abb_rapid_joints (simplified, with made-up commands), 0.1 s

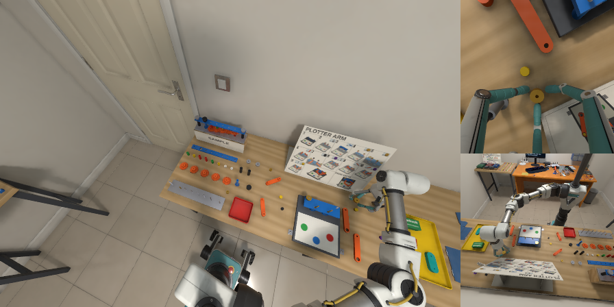R joints 103 48 -82 61 86 -97 -28, 739 -496 812, 0 0 -100, 77 64 0, 35, tips 0 -24 200, 21 12 199, -21 12 199. Torso joints 180. Base. Camera 242 22 1678, 43 24 -87, 47 -88 -1
MoveAbsJ [103.3,48.4,-82.3,60.9,85.7,-96.6,-27.8], v10, fine, tool0;
g_MoveTo 35.2;
Set_thumb [0.0,-23.7,199.6];
Set_index [20.8,12.1,199.4];
Set_middle [-20.8,12.3,199.3];
Set_torso [179.9];
Set_base [0.0,0.0,0.0];

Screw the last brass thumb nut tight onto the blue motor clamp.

g_MoveTo 25.9;
Set_thumb [0.0,-18.9,199.6];
Set_index [16.9,10.2,199.4];
Set_middle [-16.9,10.4,199.3];
Set_base [0.1,-0.1,0.0];
